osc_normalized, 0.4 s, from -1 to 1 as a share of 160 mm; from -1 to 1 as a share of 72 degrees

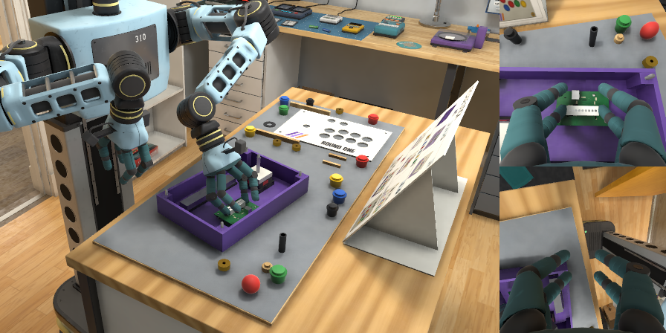R 356 -223 149, -24 2 -97, -97 3 24, 34, tips 19 -25 131, 19 25 131, -19 25 131, -19 -25 131. L 529 -56 55, 59 -2 -80, -3 -100 0, 42, tips 19 29 131, 19 -29 131, -19 -31 131, -19 30 131. Base. Camera 1082 -743 679, -52 68 -52, 78 63 3

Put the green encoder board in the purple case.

[0.000, 0.000, 0.000, 0.000, 0.000, 0.000, 0.39, 0.000, 0.000, 0.000, 0.000, 0.000, 0.000, 0.000, 0.000, 0.000, 0.000, 0.000, 0.000, 0.001, 0.002, -0.033, 0.000, 0.000, 0.000, -0.06, 0.000, 0.055, 0.000, 0.000, -0.054, 0.000, 0.000, -0.060, 0.007, 0.000, 0.061, 0.011, 0.000, 0.000, 0.000]
